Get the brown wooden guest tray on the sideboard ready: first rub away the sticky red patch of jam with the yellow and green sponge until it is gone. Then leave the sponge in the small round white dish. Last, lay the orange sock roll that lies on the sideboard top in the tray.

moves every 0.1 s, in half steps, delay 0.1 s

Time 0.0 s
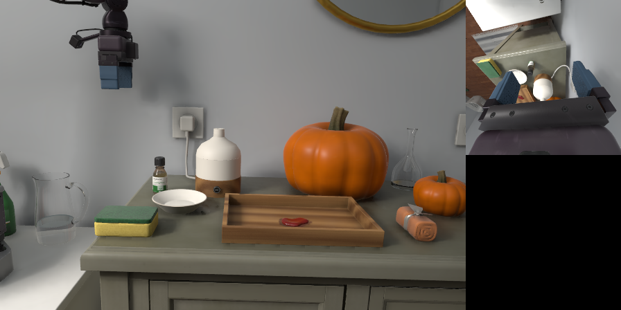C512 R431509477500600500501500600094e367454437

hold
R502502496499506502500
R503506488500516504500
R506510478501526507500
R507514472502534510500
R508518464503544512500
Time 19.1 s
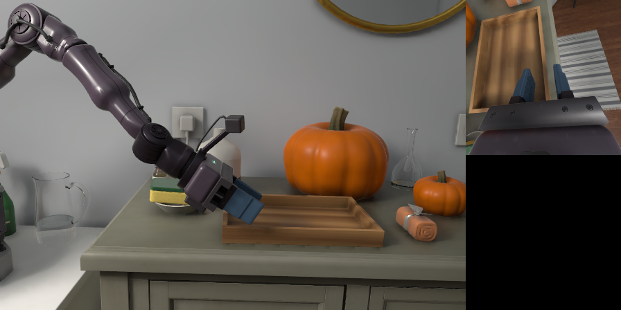C512 R509552394585553500499500400036e414482422

hold
hold
R500512500
R502524501
R502534501
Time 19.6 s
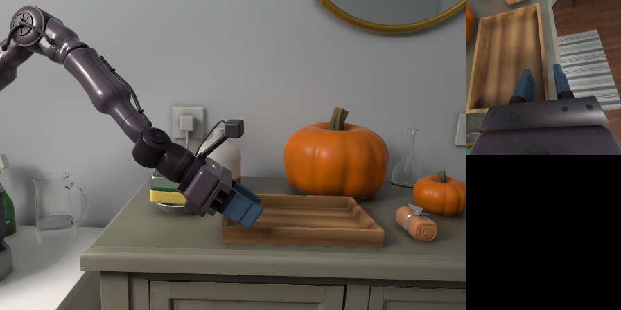C512 R509554394585553500499500400036e414483422

R500532500
R498524499
R500514500
R500506500
hold
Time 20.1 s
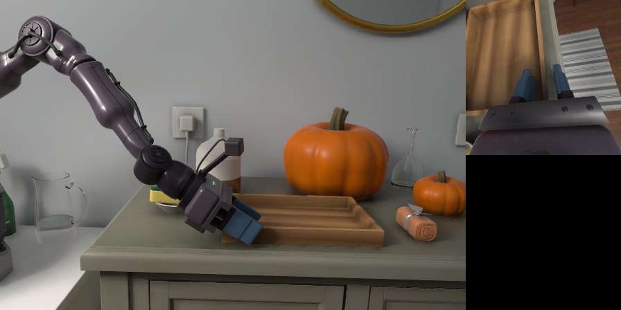C512 R509561394585553500499500400036e417487423

hold
R500500500500500500464
hold
hold
R500502500
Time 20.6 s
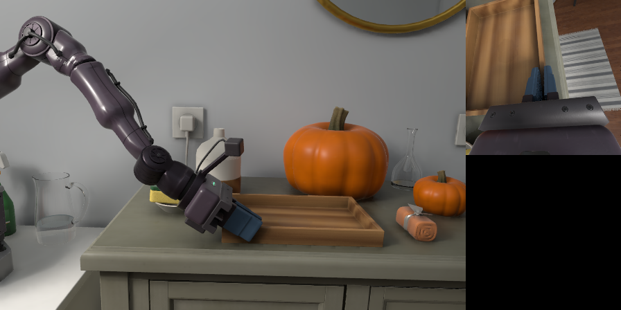C512 R509561394585553500499500400008e417487423

hold
hold
R502482492
R504462482500500500500
R510436474
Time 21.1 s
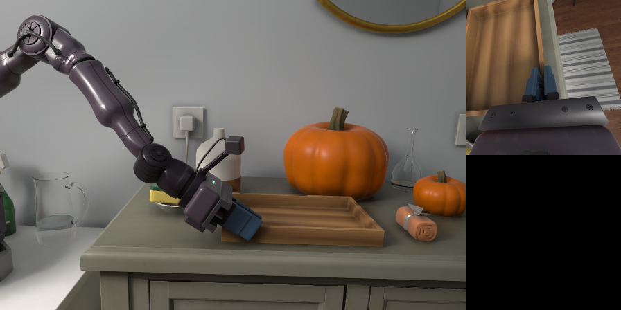C512 R509559393584554499499500400008e417487422

R522426473502504496500
R550444479503514495500
R579472491503522495500e531544506
R585490498503524495500e544566519
R574492497503520495500e544576534
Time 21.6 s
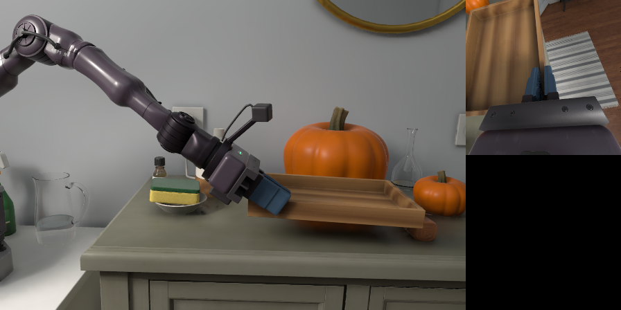C512 R522547388584553489488500401008e417487419

R568494497503518495500e544590543
R565500502500516496500e541608535
R557514505501514498500
R544528510503510499500
R525534507502506501500
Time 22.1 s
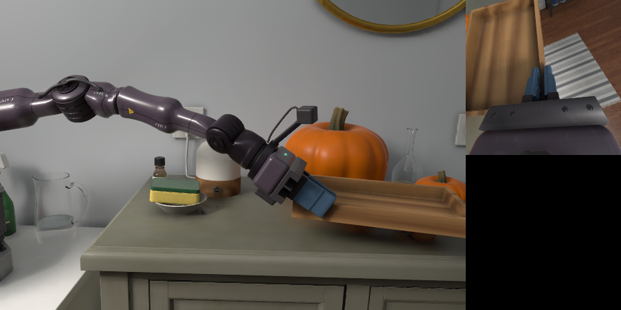C512 R537548387582552476472500404008e427512427

R505526503
R479512497503500499500
R457506497
R448504502
R446504501
